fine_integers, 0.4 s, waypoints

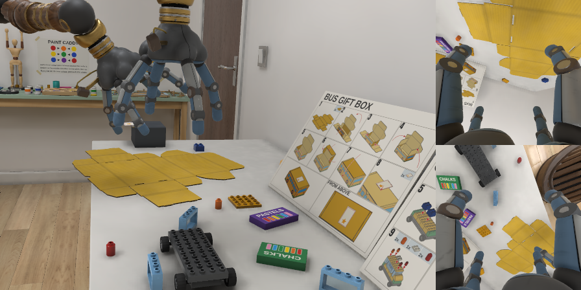R 569 -367 225, 0 0 -100, 0 100 0, 195, tips 0 -110 179, 109 0 179, 0 109 179, -109 0 179. L 633 -113 197, 62 -10 -78, -60 57 -56, 195, tips 0 110 179, 110 0 179, 0 -110 179, -110 0 179. Base. Camera 191 -1131 371, 53 82 -23, 84 -53 6
56932,-36728,22501,5,-31393,-40,19540,0,-10957,17894,10936,2,17900,2,10937,17900,-10936,2,17900,63310,-11320,19723,-11262,22754,-5259,19540,0,10972,17884,10982,0,17879,-1,-10981,17880,-10983,1,17879,0,0,0

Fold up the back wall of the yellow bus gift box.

56951,-36728,22521,4,-31390,-32,19540,0,-10955,17894,10935,2,17900,2,10935,17901,-10935,2,17900,59535,-1406,17802,-7313,22420,-4898,19540,0,10972,17884,10982,0,17879,-1,-10981,17880,-10984,1,17879,-8,-6,-4
